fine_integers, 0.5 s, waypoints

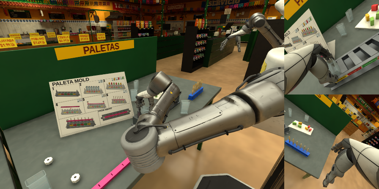R 371 -564 1152, 0 0 -100, 100 0 0, 104, tips 9 -10 133, 25 112 135, 7 113 135, -11 113 131. L 571 214 892, -1 -1 -100, -100 -2 1, 53, tips 13 -15 134, 26 -85 135, 7 -85 135, -11 -46 60. Base. Camera 120 734 1328, 61 -66 -44, -74 -67 -1
37078,-56368,115225,-22189,-22191,-2,10370,876,-995,13308,2490,11223,13493,653,11267,13535,-1139,11306,13135,57150,21360,89247,22395,-21908,-4,5317,1281,-1537,13397,2556,-8465,13538,702,-8482,13546,-1122,-4638,6001,0,0,0

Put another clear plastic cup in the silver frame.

37071,-56380,115229,-22200,-22196,-5,10370,877,-993,13308,2491,11222,13493,655,11266,13535,-1140,11305,13136,57133,21850,91574,22491,-21812,-10,7386,1174,-595,13398,2556,-9566,13538,703,-9583,13547,-1118,-4400,6915,0,-1,0
